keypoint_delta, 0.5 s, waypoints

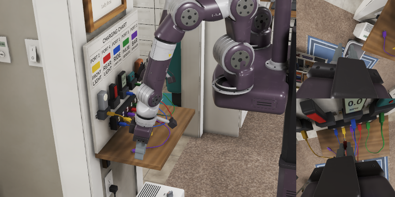R -57 797 1592, -37 91 17, 38 -1 92, 11. L -61 853 1262, -18 98 3, 20 0 98, 24. Base. Camera 983, -2 46 89, 100 4 0

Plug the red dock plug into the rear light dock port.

R446516470504500504494501485 L500500500499500501499500501 B500500500
